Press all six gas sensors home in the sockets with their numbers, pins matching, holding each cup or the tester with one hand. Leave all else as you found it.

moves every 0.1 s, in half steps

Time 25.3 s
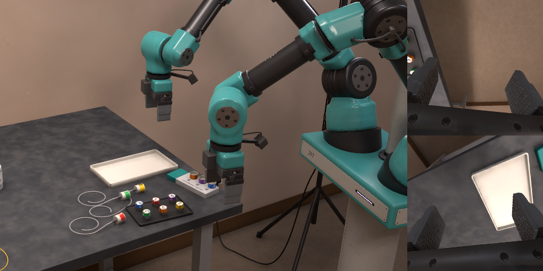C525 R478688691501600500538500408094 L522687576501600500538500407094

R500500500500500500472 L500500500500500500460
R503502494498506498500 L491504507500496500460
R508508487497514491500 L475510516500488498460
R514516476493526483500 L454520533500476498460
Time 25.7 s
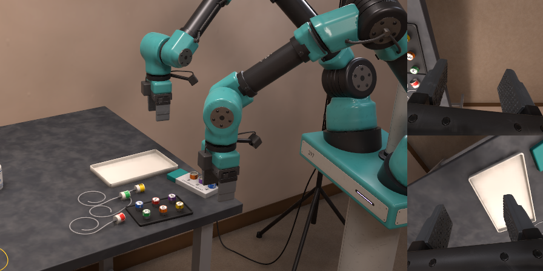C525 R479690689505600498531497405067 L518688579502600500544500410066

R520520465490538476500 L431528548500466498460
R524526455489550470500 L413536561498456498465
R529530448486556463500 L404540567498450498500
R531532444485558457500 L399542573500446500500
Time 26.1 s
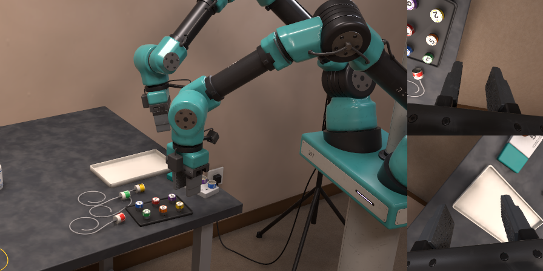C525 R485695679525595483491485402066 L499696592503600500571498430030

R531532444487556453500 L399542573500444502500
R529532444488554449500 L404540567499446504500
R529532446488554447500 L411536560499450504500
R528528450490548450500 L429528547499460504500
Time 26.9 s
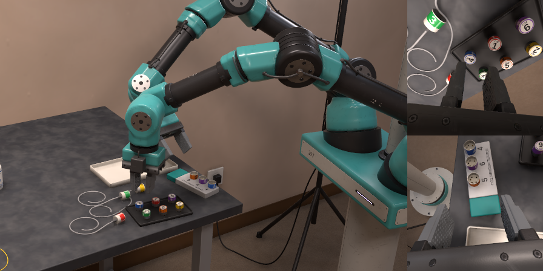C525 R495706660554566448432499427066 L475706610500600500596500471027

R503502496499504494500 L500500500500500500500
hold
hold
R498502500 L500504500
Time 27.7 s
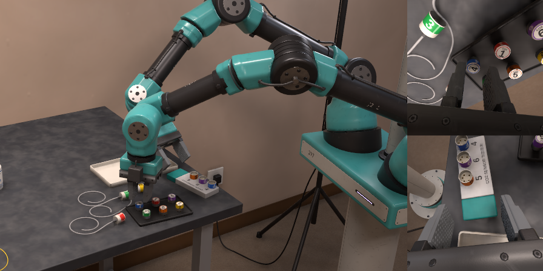C525 R494712658555564447431500428066 L473712610500600500596500471027

R504538488 L496532499
R508528491500500500460 L498520500500500500473
R505514495500500500460 L500510500
R500504498500500500460
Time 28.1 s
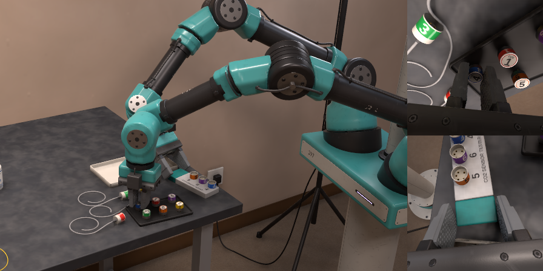C525 R495718656556564447431500427056 L473717609500600500596500471019

R500500500500500500460 L500500500
R500500500500500500490
R500500500500500502490
R500500500500500502490
R500500500500500500500
L500498500
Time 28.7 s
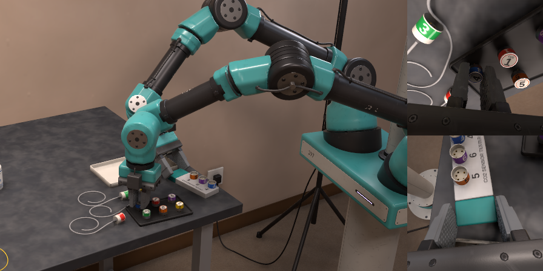C525 R495718656556564447431500427054 L473717609500600500596500471018

L500484500
L502466502500502500500
L513452508500516500500
L528450517500532498500
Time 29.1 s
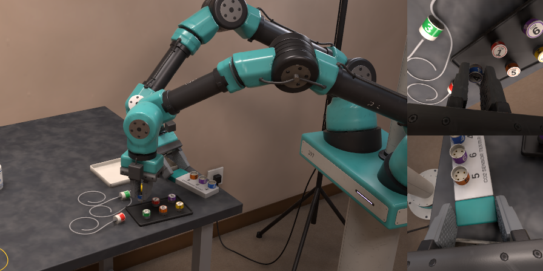C525 R495718656556564447431500427054 L475709611500600500593500464018

L546468530499552496500
L561490538499568496500
L566500543498576498500
L566500541500576498500
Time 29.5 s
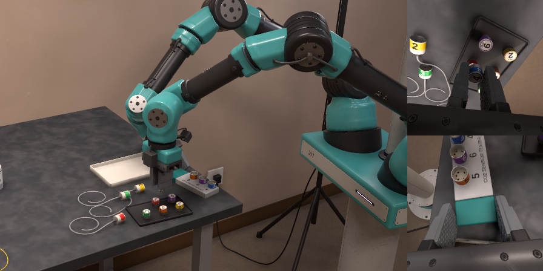C525 R495718656556564447431500427054 L486707618502600498569498427018

L566500543500574498500
L566500541500574498500
L566500541500576498500
L566500543502576498500
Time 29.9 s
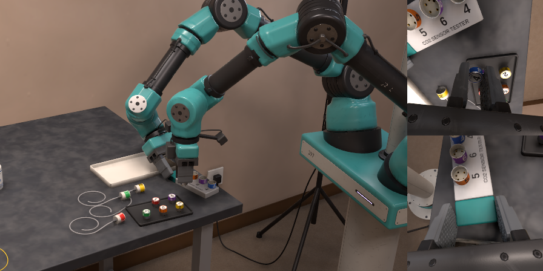C525 R495718656556564447431500427054 L502707628502600498511498401018

L566500543502576500500
L564500541502574500500
L559500538502566500500
L550502530502556500500
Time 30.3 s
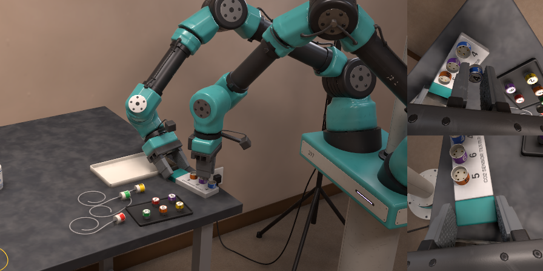C525 R495718656556564447431500427054 L515707636500600499460499408018

L535500522502542500500
L522500514502526500500
L511500508502512500500
hold
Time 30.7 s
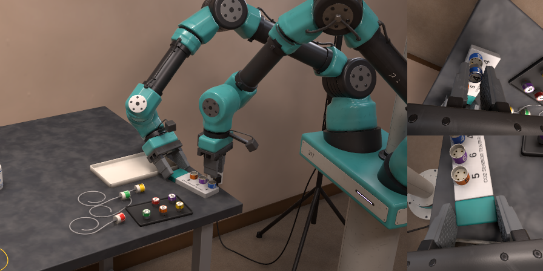C525 R495718656556564447431500427054 L520707639500600500445500417018

hold
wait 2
L498508500500502500500
L496516499
L496518499
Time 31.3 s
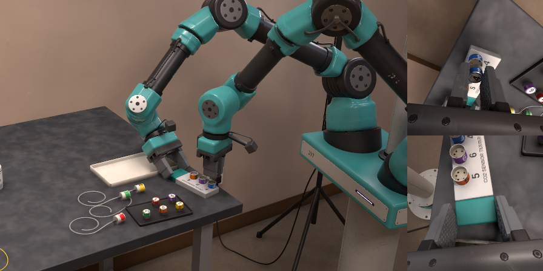C525 R495718656556564447431500427054 L519708639500600500444500417018

L500518500
L502514500
L500512500
L500510500
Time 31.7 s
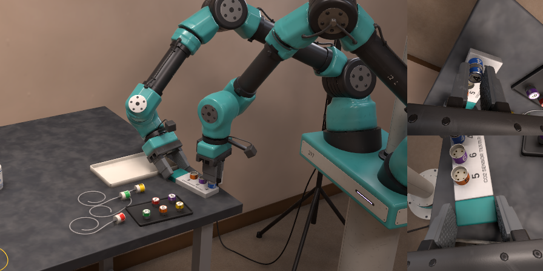C525 R495718656556564447431500427054 L519712639500600500444500417018

L500512500
L502514500
L502518500500500498500
L502518500
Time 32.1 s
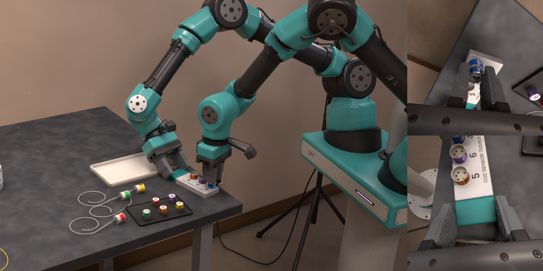C525 R495718656556564447431500427054 L519713639500600500444500417018

hold
L502516498
L502510498
L500504500
L500498500500500500500
hold
L500498500
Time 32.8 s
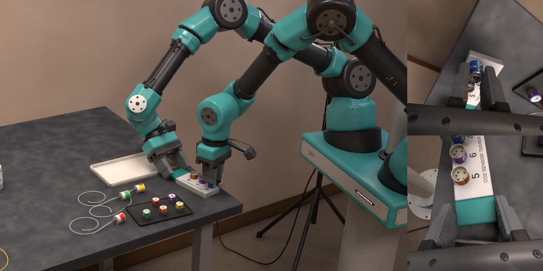C525 R495718656556564447431500427054 L519713639500600500444500417018

hold
hold
L500500500500500500510
L500500500500500500505
hold
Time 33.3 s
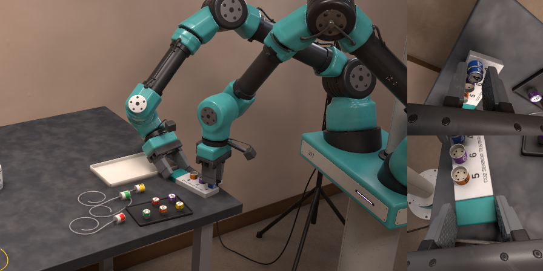C525 R495718656556564447431500427054 L519713639500600500444500417024

L500498500
L500484500
L497472495500498500500
L478474474501486504500
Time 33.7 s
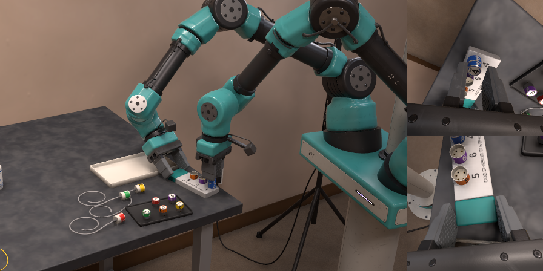C525 R495718656556564447431500427054 L518709638500600500445500416023

L455486452502472511500
L436498431504460515500
L426506421503454517503
L421510412503454519500
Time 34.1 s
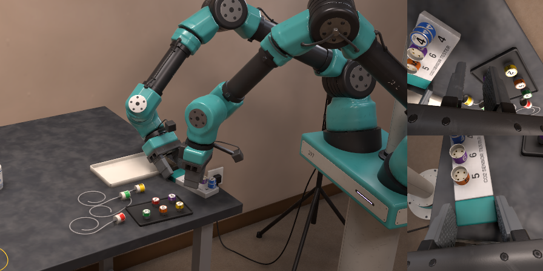C525 R495718656556564447431500427054 L504709623488599501473498404026

L421510414505454519500
L431510426505460517500
L443508438504468515500
L459506455502476512500
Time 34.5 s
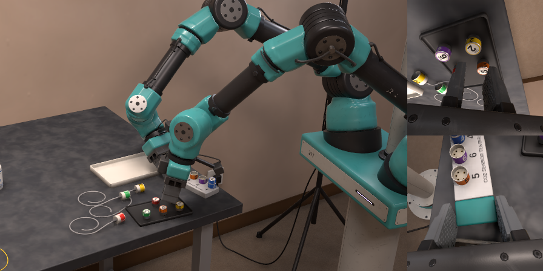C525 R495718656556564447431500427054 L490711608477597500500500400026

L472504471501484508500
L486500488499492504500
hold
L500500500
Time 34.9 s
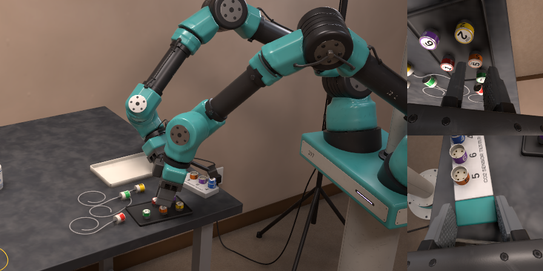C525 R495718656556564447431500427054 L487711605475597498506500400026

L500500500
L500502500
L502512502
L502524502
L502526500
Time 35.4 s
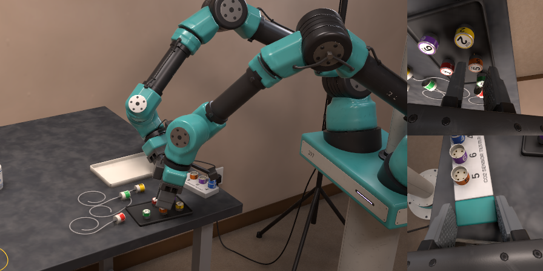C525 R495718656556564447431500427054 L488714605475597498506500400026

L502524500500500502473
L500512500
hold
L500502500
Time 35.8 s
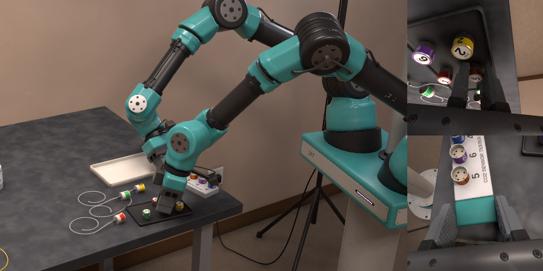C525 R495718656556564447431500427054 L488717605474596498506500400018

hold
hold
L500498500
L500484500
L501464504500502498500
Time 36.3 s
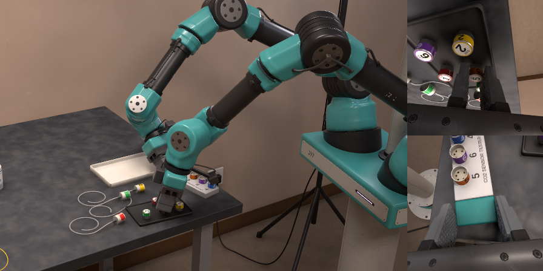C525 R495718656556564447431500427054 L488716605474596498506500400018

L510452524500512498500
L522452552500526498500
L535468585500544498500
L543490606503556496500
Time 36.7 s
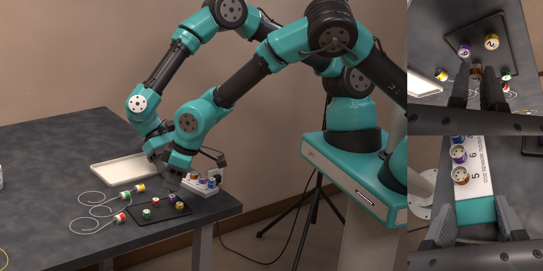C525 R495718656556564447431500427054 L493707619476597505481500402018

L549502620502562498500
L550504618500560500500
L545502607500554502500
L537502593500548502500
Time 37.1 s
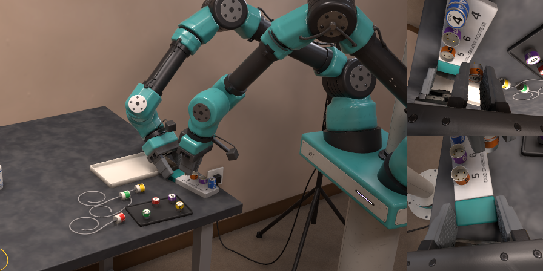C525 R495718656556564447431500427054 L504707643479597514442500418018

L527502567502534500500
L517502543502522500500
L509500520500512500500
hold
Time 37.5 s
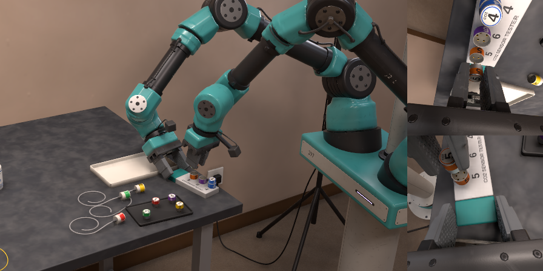C525 R495718656556564447431500427054 L507707651482597518431500428018

L500500500
hold
L500502500
L500508498502500502500
L500516498
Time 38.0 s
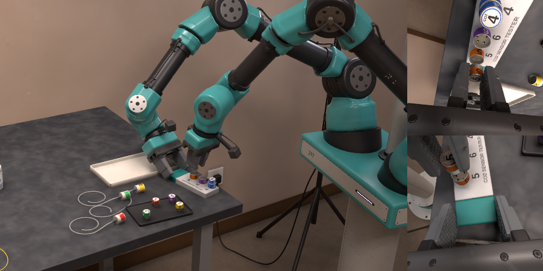C525 R495718656556564447431500427054 L507708651481597518431500428018

L498518498
L498516500
L500514500
L502512500
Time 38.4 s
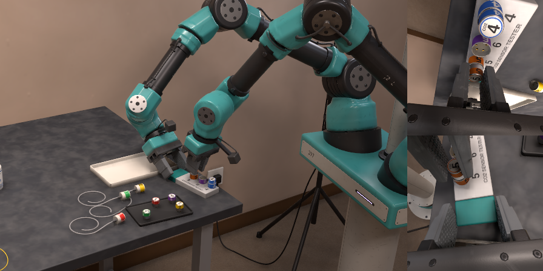C525 R495718656556564447431500427054 L507712651480596518431500428018

L500510500
L502514500
L502516500
L502518500
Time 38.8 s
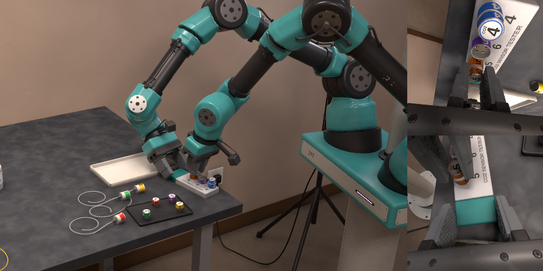C525 R495718656556564447431500427054 L507713651480596519431500428018

L502518500500500498500
L502518500
hold
L502512500
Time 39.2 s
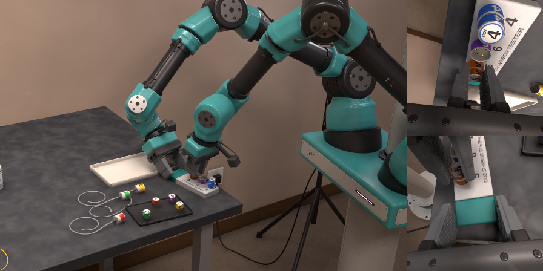C525 R495718656556564447431500427054 L507713651480596519431500428018

L502504500
L502498500
L500496500
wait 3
L500500500500500500510
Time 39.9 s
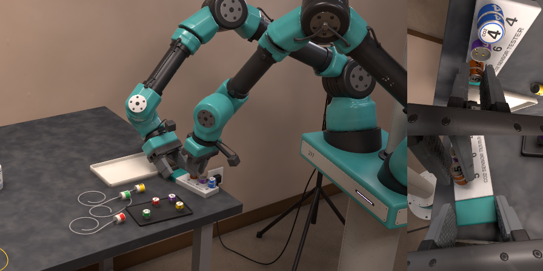C525 R495718656556564447431500427054 L507713651481596519431500428018

L500500500500500500506
hold
R500500500 L500498500
L500486500
